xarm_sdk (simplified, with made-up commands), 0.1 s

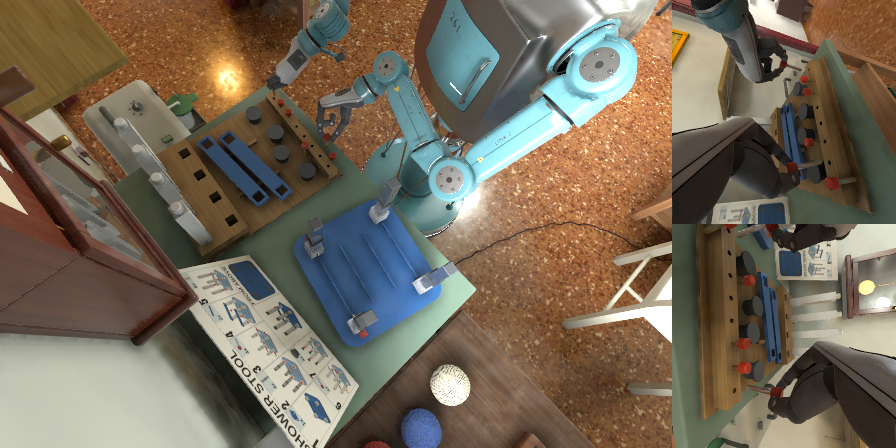R 512 -221 876, 43 -45 -78, 77 63 7, 4, tips 15 33 124, 16 59 125, 6 44 63. L 444 -7 889, 38 44 -81, -79 61 -5, 4, tips 15 -33 124, 16 -60 125, 7 -45 63. Base. Camera 691 453 1732, -19 -26 -95, -91 41 7
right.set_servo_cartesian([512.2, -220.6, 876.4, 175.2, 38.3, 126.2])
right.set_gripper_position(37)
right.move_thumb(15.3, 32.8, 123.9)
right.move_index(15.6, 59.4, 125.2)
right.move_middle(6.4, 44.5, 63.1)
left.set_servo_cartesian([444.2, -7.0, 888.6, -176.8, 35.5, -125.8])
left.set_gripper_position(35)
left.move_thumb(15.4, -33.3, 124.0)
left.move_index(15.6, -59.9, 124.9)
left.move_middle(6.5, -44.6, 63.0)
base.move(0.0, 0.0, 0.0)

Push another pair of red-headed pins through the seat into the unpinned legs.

right.set_servo_cartesian([514.4, -217.1, 887.4, 171.7, 31.3, 120.6])
right.set_gripper_position(0)
right.move_thumb(16.2, 45.5, 119.7)
right.move_index(17.5, 47.2, 120.9)
right.move_middle(6.3, 44.4, 63.0)
left.set_servo_cartesian([451.1, 15.4, 917.4, -174.7, 26.7, -124.7])
left.set_gripper_position(0)
left.move_thumb(17.2, -46.4, 120.0)
left.move_index(17.6, -48.1, 120.8)
left.move_middle(6.5, -44.9, 62.9)
base.move(0.0, 0.1, 0.0)
